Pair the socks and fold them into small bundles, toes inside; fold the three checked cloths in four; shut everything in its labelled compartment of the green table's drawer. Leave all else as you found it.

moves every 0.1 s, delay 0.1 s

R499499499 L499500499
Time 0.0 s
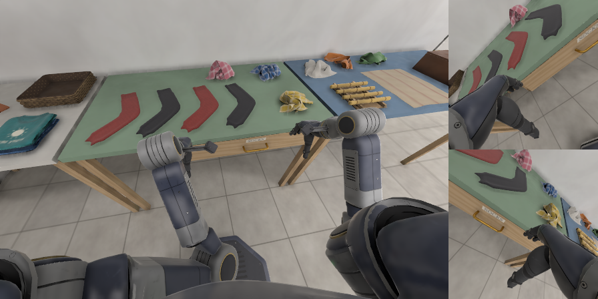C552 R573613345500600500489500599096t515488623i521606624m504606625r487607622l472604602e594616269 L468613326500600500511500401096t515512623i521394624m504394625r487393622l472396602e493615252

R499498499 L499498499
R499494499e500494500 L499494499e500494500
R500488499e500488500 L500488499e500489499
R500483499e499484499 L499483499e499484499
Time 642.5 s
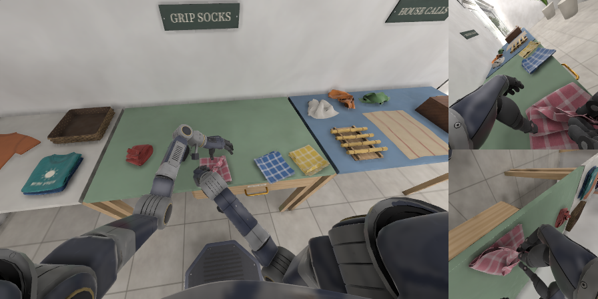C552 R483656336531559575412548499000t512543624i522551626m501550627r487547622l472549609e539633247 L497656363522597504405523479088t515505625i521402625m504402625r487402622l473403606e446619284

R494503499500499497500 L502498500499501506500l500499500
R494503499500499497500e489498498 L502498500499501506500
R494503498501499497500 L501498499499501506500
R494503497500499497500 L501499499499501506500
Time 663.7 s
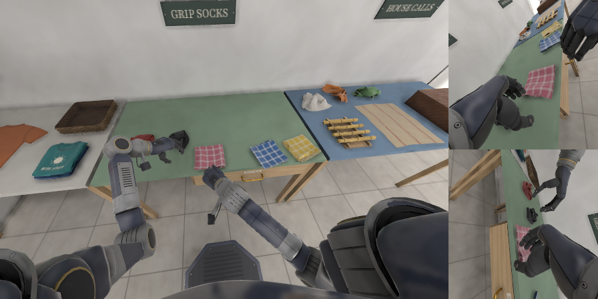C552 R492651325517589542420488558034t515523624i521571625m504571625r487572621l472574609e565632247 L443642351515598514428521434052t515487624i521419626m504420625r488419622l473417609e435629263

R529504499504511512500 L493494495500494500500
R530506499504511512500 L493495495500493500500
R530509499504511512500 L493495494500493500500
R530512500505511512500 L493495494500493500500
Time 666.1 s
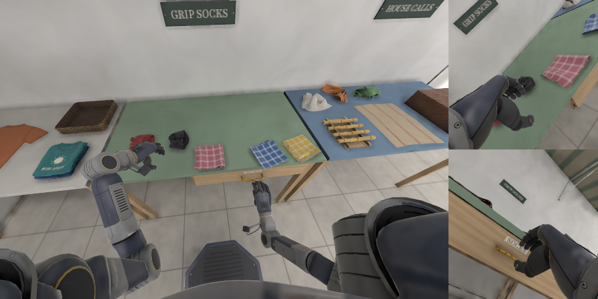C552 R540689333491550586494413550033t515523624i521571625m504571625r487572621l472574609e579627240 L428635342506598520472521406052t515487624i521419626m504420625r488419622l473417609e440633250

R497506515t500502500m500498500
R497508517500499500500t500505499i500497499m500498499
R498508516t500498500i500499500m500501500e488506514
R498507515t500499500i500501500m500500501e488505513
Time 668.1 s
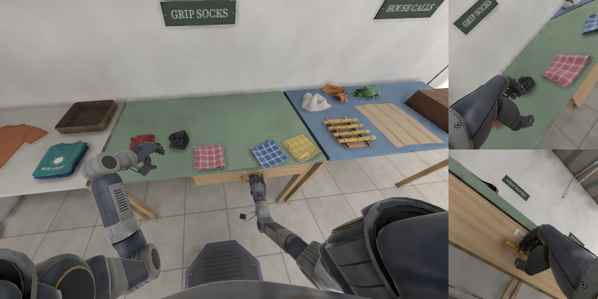C552 R538696347490550586494413550023t515528625i521566625m504565626r487566622l472568609e565632250 L428635342506598520472521406052t515487624i521419626m504420625r488419622l473417609e440633250

Rt500504500i500496500m500494499r500495500l500495500
Rt500504500i500496500m500494500r500495500l500495500
Rt500504500i500495500r500495500l500495500
Rt500505500i500495500m500495500r500495500l501495500
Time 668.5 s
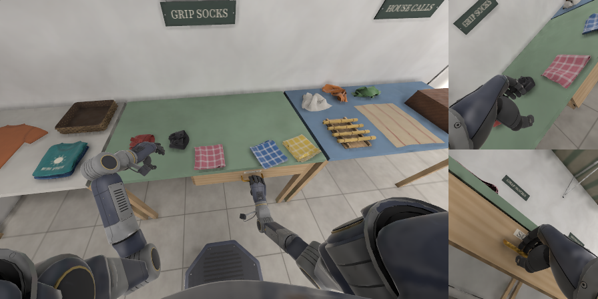C552 R538696347490550586494413550011t515533625i521561625m504558625r487560622l472562609e565632250 L428635342506598520472521406052t515487624i521419626m504420625r488419622l473417609e440633250

Rt500505500i500495500m500495500r500495500l501495500
R500499499t500505500i500495500m500499500r500497500l500496500
Rt500500499i500495500r501500500l500496500
Rt500500499i500495500l500496500
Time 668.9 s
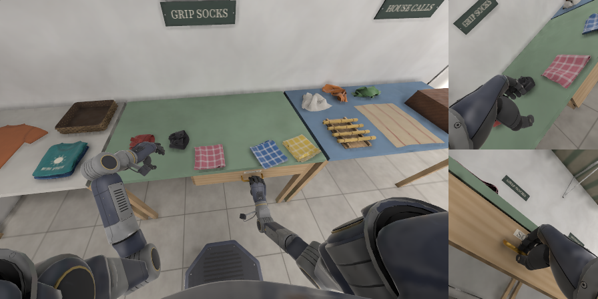C552 R538696347490550586494413550005t515536625i521556626m504556626r487557622l472556609e565632250 L428635342506598520472521406052t515487624i521419626m504420625r488419622l473417609e440633250

Rt501514496i500495498m500494498r501497499l500495500
R500499499t502526490i499489494m500491496r500496498
Rt504534484i499484492m501489495r500495498
Rr500494498l501499500
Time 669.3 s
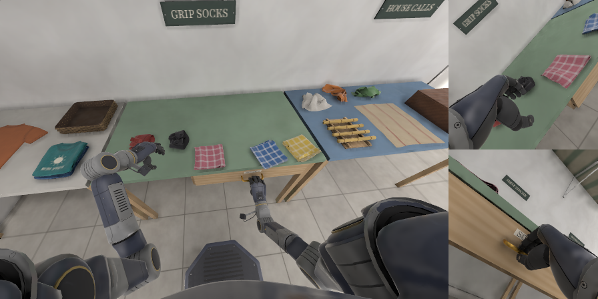C552 R538696347490550586494414550001t515538624i521554625m503554626r487557622l472552609e565632250 L428635342506598520472521406052t515487624i521419626m504420625r488419622l473417609e440633250

Ri498485493r501495498
Rl500498499
Rr501495498
Rl501498499
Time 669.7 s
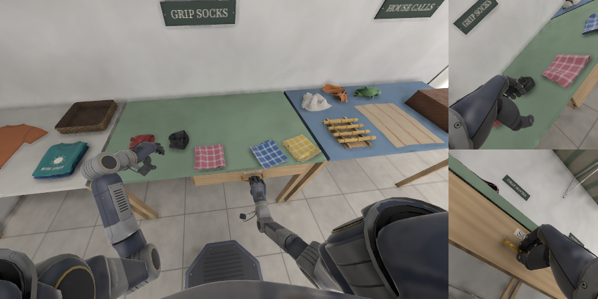C552 R538696347491550586493414550000t516539624i521553625m505553625r488556622l472552609e565632250 L428635342506598520472521406052t515487624i521419626m504420625r488419622l473417609e440633250

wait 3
R500498497
R500498496
R500498494
R501498491
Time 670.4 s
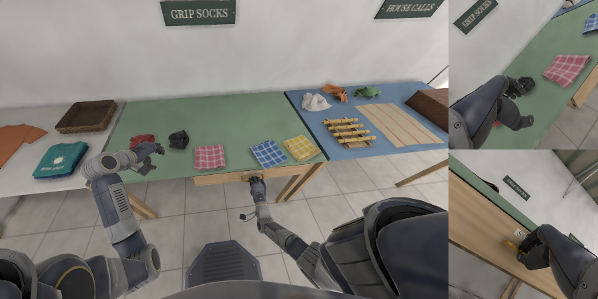C552 R538696347491550586493414550000t516539624i521553625m505553625r488556622l472552609e565632250 L428635342506598520472521406052t515487624i521419626m504420625r488419622l473417609e440633250

R501498489
R501498489t504531485i499486494m500492496l503498499
R501497488
R501498486
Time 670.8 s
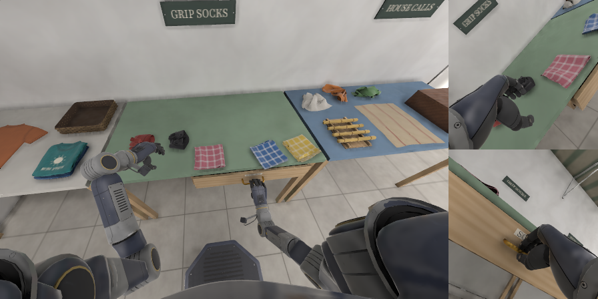C552 R538696343491550586493414550000t516539624i522553625m505553625r488556622l473552609e567632248 L428635342506598520472521406052t515487624i521419626m504420625r488419622l473417609e440633250

R501498485
R501498484
R501498483
R502498482
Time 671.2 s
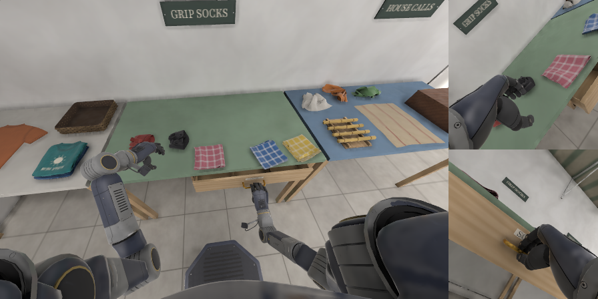C552 R539696337490550586494413550000t516539624i522553625m505553625r488556622l473552609e571631246 L428635342506598520472521406052t515487624i521419626m504420625r488419622l473417609e440633250

R502498480
R502498479l501499499
R502498479
R502498478
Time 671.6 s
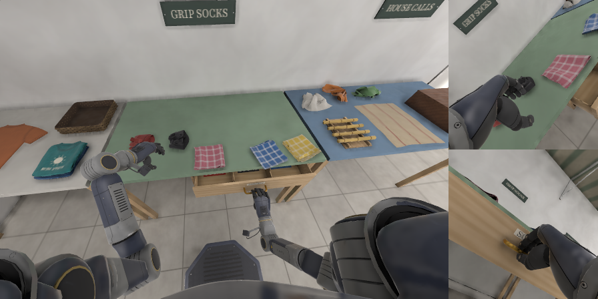C552 R540696328490550586494413550000t516539624i522553625m505553625r488556622l473552608e575629243 L428635342506598520472521406052t515487624i521419626m504420625r488419622l473417609e440633250

R502498476
R502498475m500493496l500499500
R502498474 L499499498
R503498473
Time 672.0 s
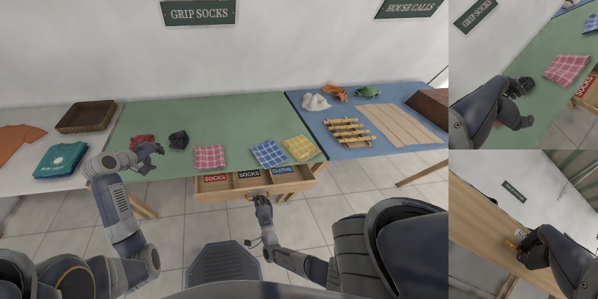C552 R541696319490550586494413550000t516539624i522553625m504553625r488556622l473552608e578628241 L428635342506598520472521406052t515487624i521419626m504420625r488419622l473417609e440633250

R503498472
R503498471
R503498471
R503498472
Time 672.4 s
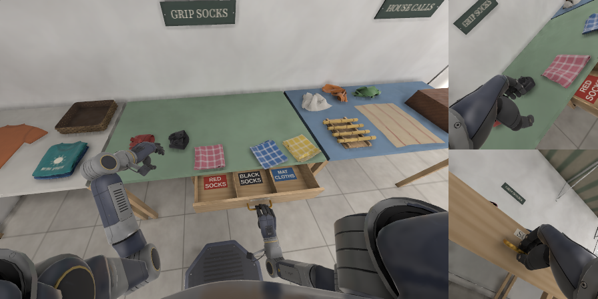C552 R542696307490550586494413550000t516539624i522553625m504553625r488556622l473552609e581626238 L428635342506598520472521406052t515487624i521419626m504420625r488419622l473417609e440633250

R502498476
R502498481
R501498489
hold
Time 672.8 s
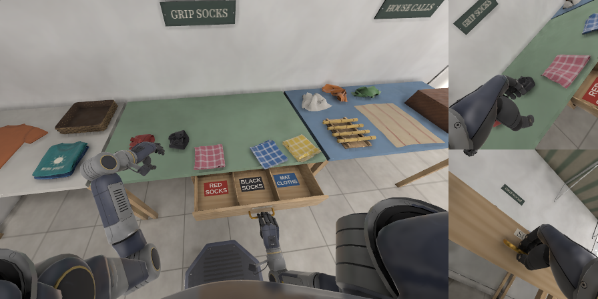C552 R543696298490550586494413550000t516539624i522553625m504553625r488556622l474552609e582625235 L428635342506598520472521406052t515487624i521419626m504420625r488419622l473417609e440633250

hold
R500498496t505531485l499499500
R500498494
R500498494
R500498494
